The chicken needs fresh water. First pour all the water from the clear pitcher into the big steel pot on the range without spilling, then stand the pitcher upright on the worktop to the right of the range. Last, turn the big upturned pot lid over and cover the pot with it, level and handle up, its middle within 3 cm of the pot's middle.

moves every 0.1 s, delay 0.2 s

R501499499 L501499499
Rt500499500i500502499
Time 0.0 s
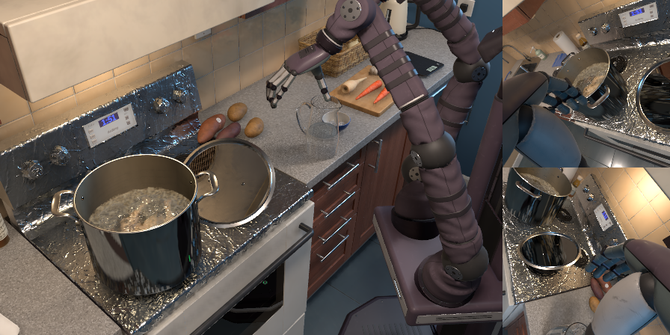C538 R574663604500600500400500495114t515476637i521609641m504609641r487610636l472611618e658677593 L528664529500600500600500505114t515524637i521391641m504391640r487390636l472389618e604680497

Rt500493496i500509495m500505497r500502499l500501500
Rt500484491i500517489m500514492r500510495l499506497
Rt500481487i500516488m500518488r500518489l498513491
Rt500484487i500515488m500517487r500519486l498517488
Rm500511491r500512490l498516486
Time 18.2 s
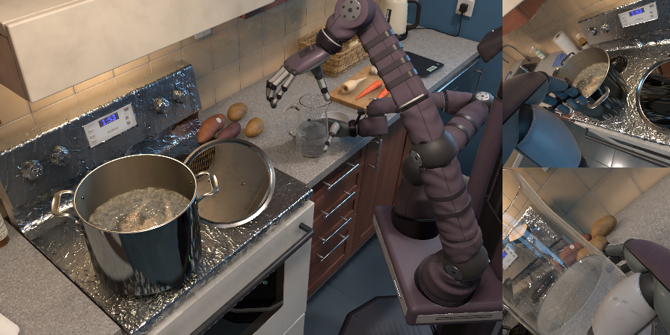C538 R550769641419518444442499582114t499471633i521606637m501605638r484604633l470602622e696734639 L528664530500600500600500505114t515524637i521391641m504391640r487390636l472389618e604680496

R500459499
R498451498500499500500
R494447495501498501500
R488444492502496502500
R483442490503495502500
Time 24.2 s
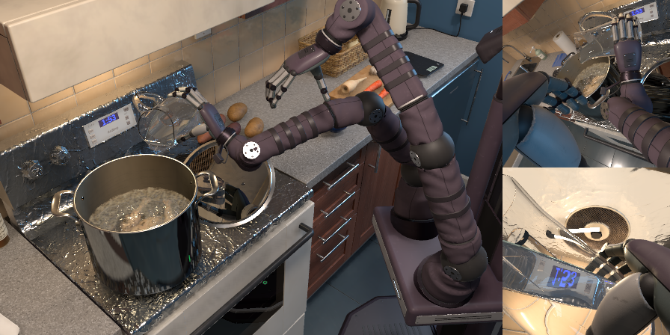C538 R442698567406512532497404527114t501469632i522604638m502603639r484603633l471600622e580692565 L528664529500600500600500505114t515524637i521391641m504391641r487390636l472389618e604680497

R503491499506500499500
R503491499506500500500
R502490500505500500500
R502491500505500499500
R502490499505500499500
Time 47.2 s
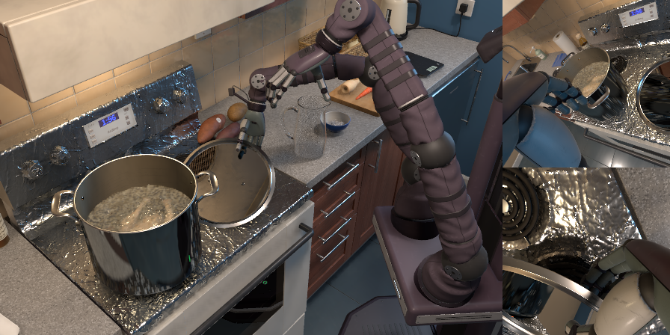C538 R486755601468544416509589544023t515519639i521557641m504558641r487559636l473562621e592689614 L528664530500600500600500505114t515524637i521391641m504391640r487390636l472389618e604680497

Rt500505500i500494500m500495500r500495500l500495500
Rt500505500i500494500m500495500r500495500l500495500
Rt500505500i500499499m500495500r500495500l500495500
Rt500505500m500494500r500495500l500495500
R501498498500500500500t500505500m500500499r500495500l500495500
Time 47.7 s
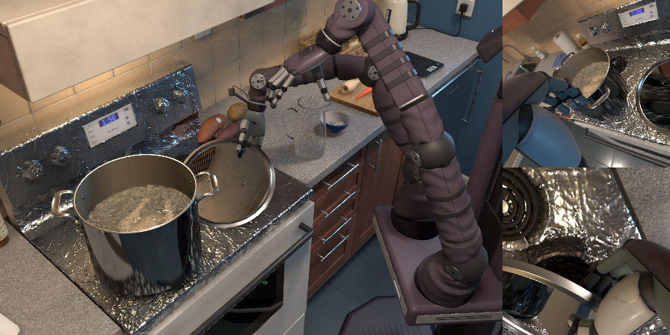C538 R487755602468544416509589544009t515527640i521551642m504551641r487551636l473554621e592689614 L528664530500600500600500505114t515524637i521391641m504391640r487390636l472389618e604680497

Rt500505500r500499500
Rt500505500
Rt500505500
Rt500505500
Rt500503499i500498499m500499500r501498499
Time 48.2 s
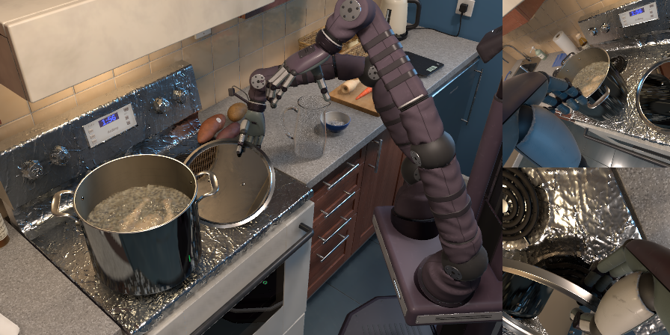C538 R487755601468544416509589544002t515535640i521551641m504552640r487550637l473549621e592689614 L528664530500600500600500505114t515524637i521391641m504391641r487390636l472389618e604680497

Rt501517494i499490496m500495498r501496498l500499499
Rt503530485i498483491m500491495r501494497l500498499
Rt504537481i498479489m501489494r501493497l500497499
Rt505535481
Rt505535482i500479490m501489495
Ri503479490
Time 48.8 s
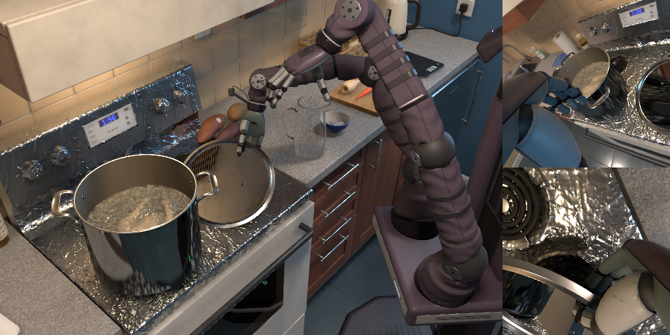C538 R486755601468544416508589544000t515539638i515550639m504550640r487549636l472548620e592689614 L528664529500600500600500505114t515524637i521391641m504391640r487390636l472389618e604680497

hold
R502499501t503536481i498480490
hold
hold
Ri503479489r501494497
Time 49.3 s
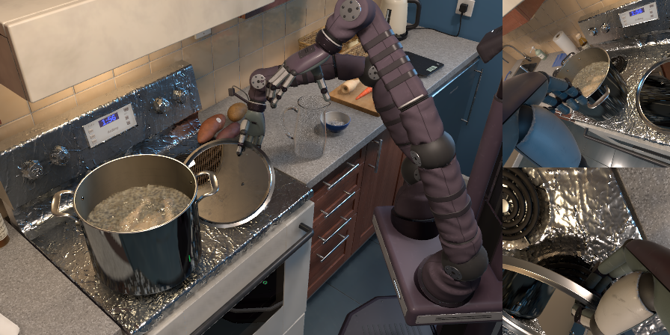C538 R487755601468544416508589544000t515538639i515549640m504550640r487549636l472548620e593689614 L528664529500600500600500505114t515524637i521391641m504391640r487390636l472389618e604680497

R502498500
hold
Ri497481490
R501497500 Lt500490502i500512500m500512500r500512500l501509503
R501494500 Lt500489502l501510503
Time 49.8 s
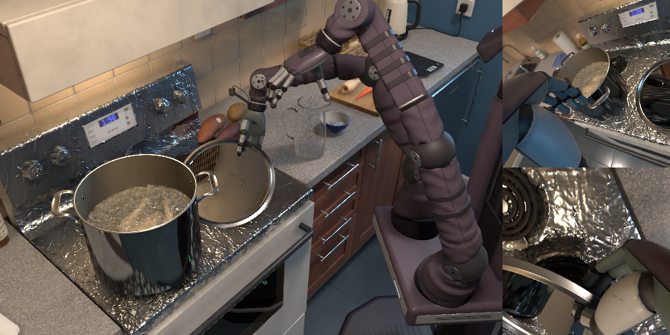C538 R487755602468544416509589544000t516538639i525549640m505549640r487549636l472547620e593689614 L528664530500600500600500505114t515524637i521391641m504391641r487390636l472389618e604680497

R501488499i491483491 Lt500488501i500511500m500512500r500512500l500511501
R502482498500500500500 Lt500487500i500512500m500512500r500512500l500511500
R504477496501498500500i491481490l501498499 Lt500487500i500512500m500512500r500512500l500511499
R507472495502496501500i494478488l500499500 Lt500488500i500512500m500512500r500512500l500511500
R512467492503493502500 Lt500488500i500512500m500512500r500512500l500511500
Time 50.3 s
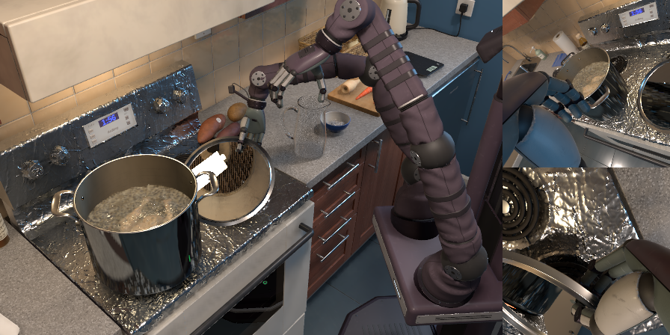C538 R487750601469546417509589545000t516539638i523552641m505550640r487547636l473546620e593688614 L528664530500600500600500505073t515502640i521413641m504413641r488413636l473410621e604680497

R517463489504490502500t503534482i497476487m500488493 Lt500496501i500502500m500501500r500505500l500506500
R521462486505487502500t503533483i501474487r501497499l500501500 Lt501483499i500508499m500503499r500504500l500505500
R525464483507484503500t502531484i500472486r500500501l500502500 Lt500501500i500504500m500504500r500503500l500503500
R528466480508481503500 Lt500502499m500505500
R531466478509480503500i498472485l500499500 Lt500502500i500503500m500501500
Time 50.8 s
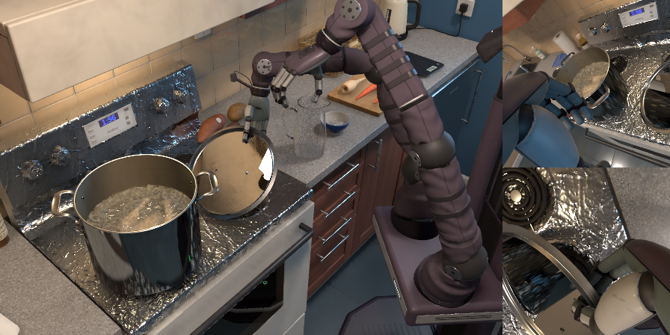C538 R494738597480553417501584554000t518541638i520554641m504549640r488544635l473546620e598685612 L528664530500600500600500505049t516487640i521424640m504421640r488422636l473420621e604680497

R532466477509479502500 Lt501481498i500511498m500504499
R532466477510479503500t499532483i496474486r500497499l500499500 Lt500497500i500502500m500502500
R532467477510479503500 Lt499505500i500496500m500501500
R532467477510479503500 Li500493501
R532468476510479502500
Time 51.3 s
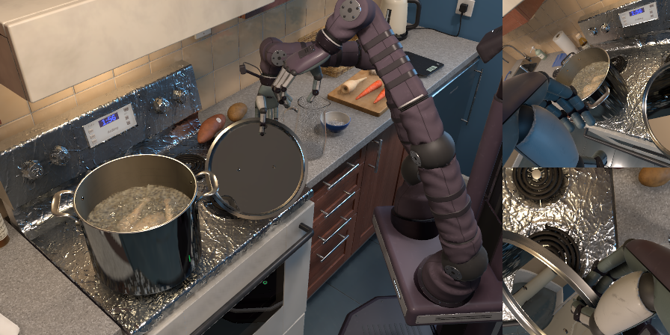C538 R508725588503566425481574564000t518541638i522553641m504549639r487545636l473546620e606681609 L528664530500600500600500505045t515486639i521428640m504426640r488424636l473421621e604680497

R532468476510479502500
R531468476509479502500
R528469477508479503500
R523473479507479503500t498532483i496473485l500501500
R518476481506479504500
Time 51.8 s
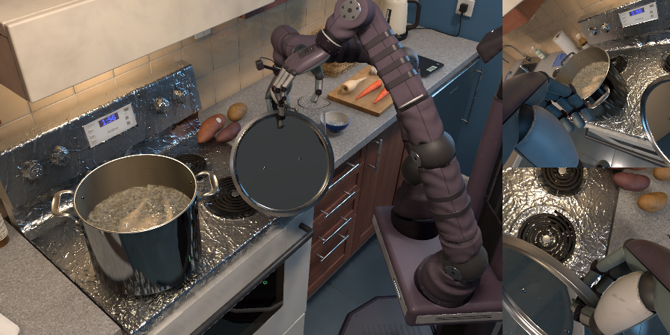C538 R523712578523579443456561566000t518540638i522553641m504549639r487545636l473546620e612678606 L528664529500600500600500505051t515491639i521425641m504425640r488424636l473421621e604680497

R512480483505479505500
R506483484504478507500 L501500499501502501500
R500487486502478507500t498531484i498472485r500499500l500499500 L500500498502505502500
R495489487501478508500 L499500497503507502500
R493491488500478508500 L498501496505510503500
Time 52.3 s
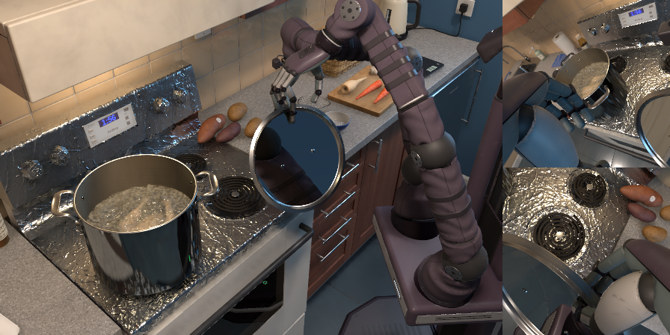C538 R527705572532585459431551552000t518541638i521553641m504549639r487545636l473546620e613678605 L528664529499600501600501502051t515491639i521425641m504425640r488424636l473421621e605679495

R492492490500478508500t497531484r501500500 L497502497506513504500
R492492489500478508500 L497502496507516505500
R492492489500478508500 L496502495508518506500
R492492489500478508500r501496498l500501500 L495503495509519507500
R492492489500478508500 L495503495509520507500
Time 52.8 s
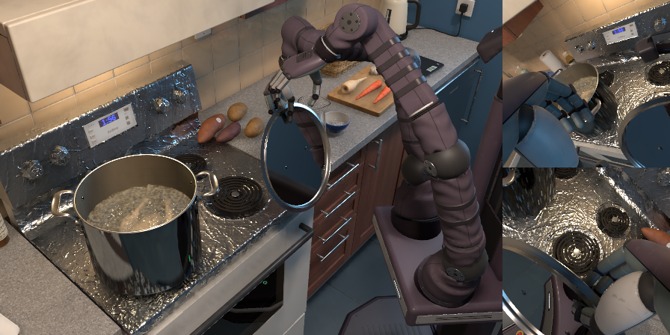C538 R523703568533590472413540527000t517540638i521552641m504549639r488546636l473546620e611678604 L525665529495599511598507481051t515491639i521425641m504425640r488424636l473421621e609677482

R493491489501478508500 L495503495509521507500
R493491489501478508500 L494503495509521507500
R493491490501478508500m501490495r500498499l500499500 L494503495510521507500
R493492490500478508500 L493504495510521507500
R493492490500478508500 L493503495510521507500
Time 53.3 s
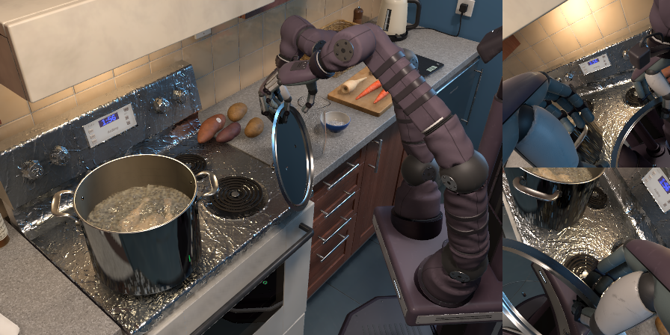C538 R519701565529594484405530500000t517540638i521552641m504549639r488545636l473547620e609678602 L522667528491597524588519456051t515491639i521425641m504425640r488424636l473421621e614677471

R494492489500478508500 L493504495509520506500
R494491490501478508500 L493503495509520506500
R494491490501478508500 L493504495509521506500
R494491490501478508500t496532484r501497499l500501500 L493504495509521507500
R495491489500478508500 L492505495509521506500
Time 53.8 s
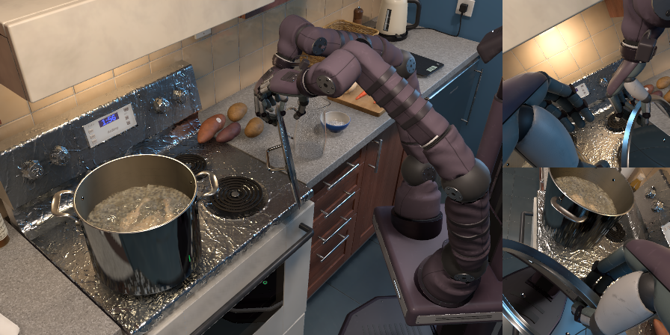C538 R515698561520598495408517466000t517540638i521552641m504549639r487546636l473546620e607679602 L518668527493591541566535434051t515491639i521425641m504425640r488424636l473421621e612678466

R497491488499478508500 L493504495509520506500
R500489487498478508500 L494506494509520506500
R504487485496479507500 L496509493510520507500
R509485484495479507500 L498513490511520507500
R513483481493480507500 L501518486512519508500
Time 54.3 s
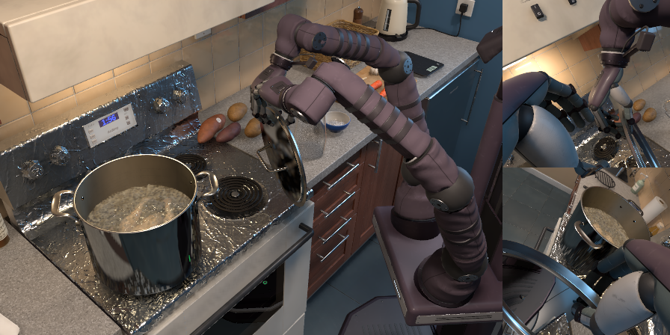C538 R513696556510599499420508440000t517540638i521551641m504549639r488545636l473547620e605679601 L516671525498585553543549424051t515491639i521425641m504425640r488424636l473421621e603683463

R517482479491480508500 L504522483512517509500
R520481477489480507500 L508526480513516510500
R522480477488480507500 L510530477514515510500
R521480477488480507500 L512533475515515510500
R521479477488480507500 L512536473515515510500
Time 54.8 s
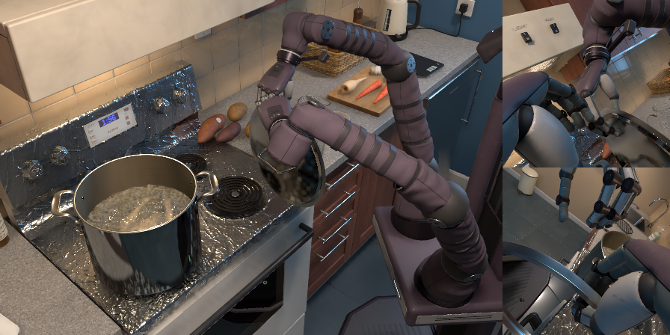C538 R519689547501599488442491419000t517539639i521551641m504548639r488545636l473547620e608679603 L517680519502574568515567427051t515491639i521425641m504425640r488424636l473421621e601687454

R521480477489480507500 L513537473515515510500
R521480477489480506500 L513537473515515510500
R520481478489481506500 L513536475514515510500
R519482480489482506500 L512533477513514509500
R517484483490485505500t495532484i497473484m501491496l500499500 L511529481511512508500
